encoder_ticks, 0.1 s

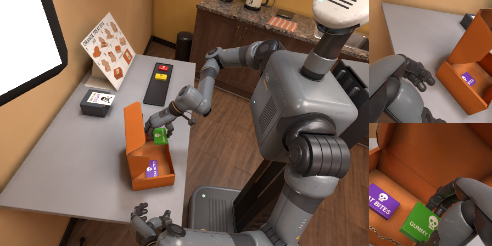R joints 38 50 -69 130 17 -76 71, 462 -33 115, 1 0 -100, 96 28 1, 51, tips 16 10 124, 26 77 124, 6 77 124, -15 76 121. L joints -5 21 21 117 73 -98 20, 427 279 127, -33 -74 -59, -94 18 29, 60, tips 17 -8 124, 27 -85 125, 6 -85 124, -16 -85 121. Torso joints 713. Base. Camera 400 525 804, -4 -69 -73, -99 -7 12
2478,2615,1268,3528,2236,1180,2852,51,16,10,124,26,77,124,6,77,124,-15,76,121,1987,2286,2289,3378,2877,927,2272,60,17,-8,124,27,-85,125,6,-85,124,-16,-85,121,713,0,0,2048

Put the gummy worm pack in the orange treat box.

2495,2560,1249,3436,2227,1217,2847,36,17,21,123,25,71,124,6,74,124,-15,75,120,1987,2285,2289,3379,2876,928,2272,60,17,-8,124,27,-85,125,6,-85,124,-16,-85,121,713,0,0,2048
